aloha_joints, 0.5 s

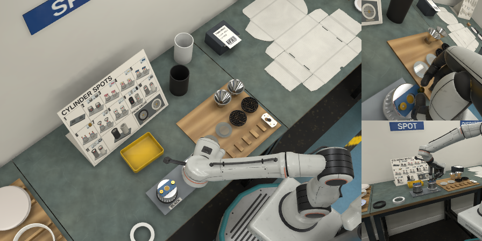R joints -38 3 108 -66 101 87, 480 164 86, 1 1 -100, 31 -95 0, 7, tips 24 46 154, 25 87 156, 9 61 103, -14 58 89, -31 57 80. Torso joints 325. Base. Camera 214 678 1566, 26 -36 -89, -76 -65 4
[-0.668, 0.049, 1.888, -1.151, 1.769, 1.521, 0.05, 0.024, 0.046, 0.154, 0.025, 0.087, 0.156, 0.009, 0.061, 0.103, -0.014, 0.058, 0.089, -0.031, 0.057, 0.080, 0.325, 0.000, 0.000, 0.000]

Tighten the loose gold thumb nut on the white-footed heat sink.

[-0.670, 0.008, 1.925, -1.147, 1.699, 1.447, 0.05, 0.025, 0.046, 0.155, 0.025, 0.087, 0.157, 0.009, 0.062, 0.105, -0.014, 0.058, 0.093, -0.030, 0.057, 0.083, 0.325, 0.000, 0.000, 0.000]
